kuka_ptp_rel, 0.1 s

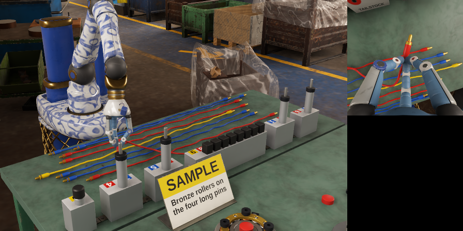R joints -19 24 -34 107 9 37 117, 548 -113 111, 25 -18 -95, -70 -72 -5, 0, tips 0 -11 147, 6 4 148, -2 4 144. Torso joints 505. Base. Camera 1664 -714 764, -73 55 -40, 60 80 -1

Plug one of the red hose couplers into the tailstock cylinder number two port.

PTP_REL {A1 -0.71, A2 -1.40, A3 1.33, A4 1.72, A5 -0.31, A6 -1.29, A7 -2.35}
GRIP(64.0)
